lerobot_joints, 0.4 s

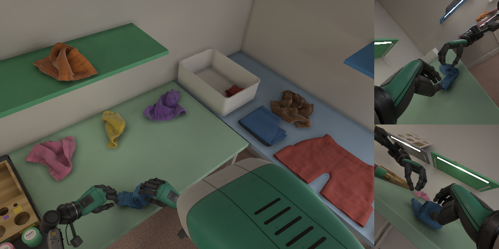R joints -13 15 -23 120 -75 0 80, 459 -26 52, 75 39 -54, 49 23 84, 28, tips 16 27 124, 21 69 125, 4 71 125, -12 69 122, -28 71 109. L joints 33 28 -18 86 -79 79 107, 500 85 65, 1 -57 -82, -3 82 -57, 5, tips 15 -37 124, 21 -57 125, 4 -57 126, -13 -57 122, -28 -60 109. Torso joints 214. Base. Camera 9 265 1015, 48 -50 -72, -65 -75 9
{"right_j1.pos": -12.8, "right_j2.pos": 14.9, "right_j3.pos": -22.5, "right_j4.pos": 120.4, "right_j5.pos": -74.6, "right_j6.pos": -0.1, "right_j7.pos": 79.8, "right_grip.pos": 30, "right_thumb_x.pos": 15.8, "right_thumb_y.pos": 26.9, "right_thumb_z.pos": 123.5, "right_index_x.pos": 20.9, "right_index_y.pos": 69.2, "right_index_z.pos": 125.2, "right_middle_x.pos": 4.1, "right_middle_y.pos": 71.5, "right_middle_z.pos": 124.9, "right_ring_x.pos": -12.5, "right_ring_y.pos": 69.3, "right_ring_z.pos": 121.9, "right_little_x.pos": -27.9, "right_little_y.pos": 71.3, "right_little_z.pos": 109.1, "left_j1.pos": 33.4, "left_j2.pos": 27.7, "left_j3.pos": -18.1, "left_j4.pos": 86.4, "left_j5.pos": -78.7, "left_j6.pos": 78.6, "left_j7.pos": 107.2, "left_grip.pos": 5, "left_thumb_x.pos": 15.0, "left_thumb_y.pos": -37.1, "left_thumb_z.pos": 124.0, "left_index_x.pos": 21.4, "left_index_y.pos": -56.8, "left_index_z.pos": 125.0, "left_middle_x.pos": 4.0, "left_middle_y.pos": -57.0, "left_middle_z.pos": 125.6, "left_ring_x.pos": -12.6, "left_ring_y.pos": -57.3, "left_ring_z.pos": 121.8, "left_little_x.pos": -27.9, "left_little_y.pos": -59.9, "left_little_z.pos": 108.8, "t1.pos": 213.8, "forward.pos": 0.0, "left.pos": 0.0, "turn_left.pos": 0.0}

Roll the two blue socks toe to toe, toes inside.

{"right_j1.pos": -17.0, "right_j2.pos": 5.9, "right_j3.pos": -17.7, "right_j4.pos": 119.5, "right_j5.pos": -69.1, "right_j6.pos": 7.8, "right_j7.pos": 68.0, "right_grip.pos": 28, "right_thumb_x.pos": 15.2, "right_thumb_y.pos": 26.8, "right_thumb_z.pos": 123.9, "right_index_x.pos": 20.9, "right_index_y.pos": 67.0, "right_index_z.pos": 125.3, "right_middle_x.pos": 4.1, "right_middle_y.pos": 68.5, "right_middle_z.pos": 125.4, "right_ring_x.pos": -12.4, "right_ring_y.pos": 66.2, "right_ring_z.pos": 121.9, "right_little_x.pos": -27.9, "right_little_y.pos": 69.1, "right_little_z.pos": 109.1, "left_j1.pos": 33.5, "left_j2.pos": 27.6, "left_j3.pos": -18.1, "left_j4.pos": 86.4, "left_j5.pos": -78.7, "left_j6.pos": 78.6, "left_j7.pos": 107.2, "left_grip.pos": 5, "left_thumb_x.pos": 15.1, "left_thumb_y.pos": -37.8, "left_thumb_z.pos": 124.4, "left_index_x.pos": 21.4, "left_index_y.pos": -56.9, "left_index_z.pos": 125.0, "left_middle_x.pos": 4.0, "left_middle_y.pos": -56.9, "left_middle_z.pos": 125.6, "left_ring_x.pos": -12.6, "left_ring_y.pos": -57.1, "left_ring_z.pos": 121.8, "left_little_x.pos": -27.9, "left_little_y.pos": -60.0, "left_little_z.pos": 108.8, "t1.pos": 213.9, "forward.pos": 0.0, "left.pos": 0.0, "turn_left.pos": 0.0}
